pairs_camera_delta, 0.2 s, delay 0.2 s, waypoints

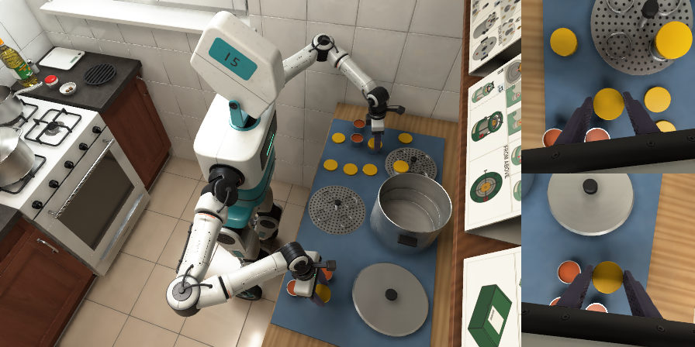R 197 381 1139, 41 61 68, -28 79 -54, 58. L 498 -135 1529, 24 58 78, -15 81 -56, 58. Base. Camera 1273, -8 -58 -81

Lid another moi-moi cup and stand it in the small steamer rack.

R: position x=+39 y=-89 z=+47 rotation rx=-0.4 ry=-2.0 rz=-3.7 grip=-10 | L: position x=-10 y=+1 z=+5 rotation rx=-0.6 ry=+0.7 rz=-0.5 grip=-10 | base forward=+0 left=+0 turn_left=+0.0
